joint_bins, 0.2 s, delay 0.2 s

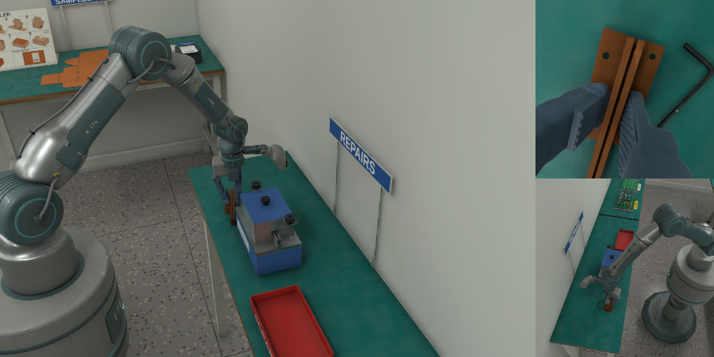R joints -41 51 93 1 36 135, 476 394 17, -1 0 -100, 100 -7 -1, 15. Torso joints 195. Base. Camera 438 -901 898, 9 84 -53, 99 -13 -3

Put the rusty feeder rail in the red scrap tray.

128 128 128 128 128 128 20 128 128 128 128
